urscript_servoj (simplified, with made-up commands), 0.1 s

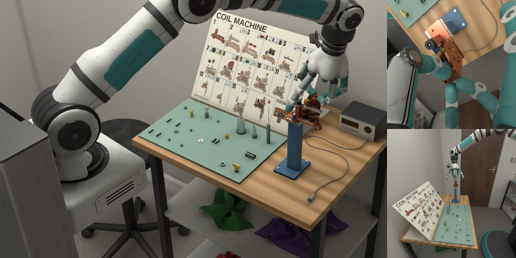R joints 19 49 67 10 71 61, 684 -169 255, -6 19 -98, 10 -98 -19, 12, tips 0 -14 133, 89 -29 145, 8 12 132, -8 12 132, -89 -29 145. Torso joints 789. Base. Camera -444 -944 1162, 54 60 -59, 71 -70 -6
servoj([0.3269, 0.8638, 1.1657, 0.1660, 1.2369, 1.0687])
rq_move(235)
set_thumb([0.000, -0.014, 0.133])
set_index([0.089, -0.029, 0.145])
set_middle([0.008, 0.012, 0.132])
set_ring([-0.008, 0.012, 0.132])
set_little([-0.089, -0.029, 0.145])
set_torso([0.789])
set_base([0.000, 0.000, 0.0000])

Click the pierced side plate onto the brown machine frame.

servoj([0.3346, 0.8691, 1.1635, 0.1801, 1.2443, 1.0633])
rq_move(255)
set_thumb([0.000, -0.007, 0.127])
set_middle([0.010, 0.007, 0.131])
set_ring([-0.010, 0.008, 0.131])
set_base([0.000, 0.000, 0.0004])
